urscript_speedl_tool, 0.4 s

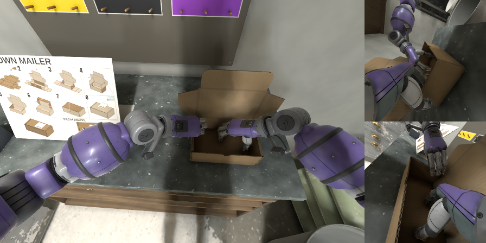R 185 541 291, 0 100 1, -88 -1 48, 66, tips 16 6 124, 21 87 125, 4 87 125, -13 90 122. L 37 494 323, 21 79 57, -98 18 10, 31, tips 15 -24 124, 21 -70 125, 4 -70 125, -13 -71 121. Base. Head -2 54. Camera 558, 0 81 58, 100 0 0

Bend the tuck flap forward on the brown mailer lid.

speedl(in_tool([0.000, 0.000, 0.000, 0.00, 0.00, 0.00]), a=5) # right
rq_move(74) # right
set_thumb([0.000, 0.000, 0.000]) # right
set_index([0.000, 0.000, 0.000]) # right
set_middle([0.000, 0.000, 0.000]) # right
set_ring([0.000, 0.000, 0.000]) # right
speedl(in_tool([-0.052, -0.027, -0.095, -0.13, 0.42, -0.35]), a=5) # left
rq_move(142) # left
set_thumb([0.001, 0.015, 0.000]) # left
set_index([0.000, -0.011, 0.000]) # left
set_middle([0.000, -0.012, 0.000]) # left
set_ring([0.000, -0.012, 0.000]) # left
set_base([0.000, 0.000, 0.000])
set_head([0.00, 0.00])
